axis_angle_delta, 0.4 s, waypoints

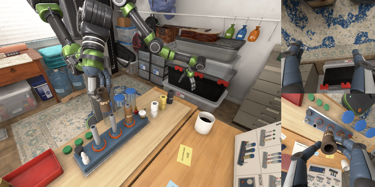R 640 -164 1123, 0 0 -100, -73 68 0, 30, tips 0 -24 145, 12 23 146, -12 24 147. L 442 594 790, 0 0 -100, -100 0 0, 126, tips 0 75 145, 12 -74 147, -12 -74 147. Base. Camera 1014 -248 1383, -68 44 -59, 55 84 -1

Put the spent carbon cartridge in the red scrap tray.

right position: -0.2 -14.6 -3.3; rotation: -0.29 -0.09 0.95 1.0; gripper: 1.7; thumb: 0.0 0.9 -0.2; index: 0.0 -0.7 -0.2; middle: 0.0 -0.7 -0.2
left position: 0.0 0.0 0.0
base: 0.0 0.0 0.0
